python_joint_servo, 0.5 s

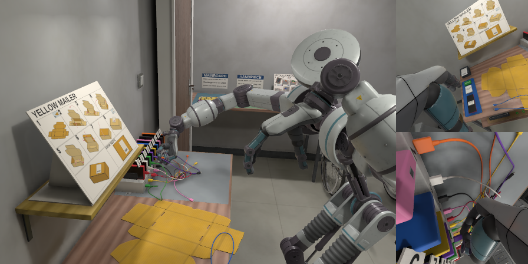R joints 106 69 -99 82 -28 53 -44, 793 -392 110, 70 71 -9, -50 39 -77, 0, tips 18 56 132, 28 66 136, 9 55 81. L joints 25 82 51 130 92 -101 35, 458 449 479, 0 0 -100, -100 0 0, 119, tips 21 14 152, 30 -130 154, 6 -130 154. Torso joints 421. Base. Camera 730 1137 825, -9 -93 -35, -100 9 2
right.servo_j([1.851, 1.202, -1.722, 1.432, -0.483, 0.917, -0.769])
right.gripper.move(0.000)
right.move_thumb(0.018, 0.056, 0.132)
right.move_index(0.028, 0.066, 0.136)
right.move_middle(0.009, 0.055, 0.081)
left.servo_j([0.441, 1.440, 0.885, 2.275, 1.606, -1.771, 0.617])
left.gripper.move(0.119)
left.move_thumb(0.021, 0.014, 0.152)
left.move_index(0.030, -0.130, 0.154)
left.move_middle(0.006, -0.130, 0.154)
torso.move(0.421)
base.move(0.000, 0.000, 0.000)

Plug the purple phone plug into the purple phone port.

right.servo_j([1.846, 1.222, -1.719, 1.465, -0.491, 0.907, -0.766])
right.move_thumb(0.026, 0.066, 0.126)
right.move_index(0.030, 0.053, 0.129)
right.move_middle(0.009, 0.056, 0.078)
left.servo_j([0.440, 1.441, 0.884, 2.275, 1.605, -1.770, 0.617])
